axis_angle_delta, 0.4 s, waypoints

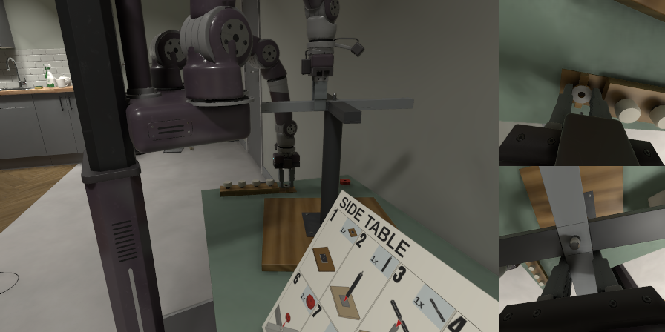R 360 -109 369, -1 -1 -100, -50 -87 1, 34. L 457 195 26, 1 0 -100, -93 37 -1, 29. Base. Camera -149 -752 478, 41 86 -32, 90 -44 -4

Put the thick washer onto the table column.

right position: 0.0 0.0 0.0; rotation: 0.11 -0.99 -0.08 0.2; gripper: 5.6
left position: 0.0 0.0 1.2; gripper: 2.6
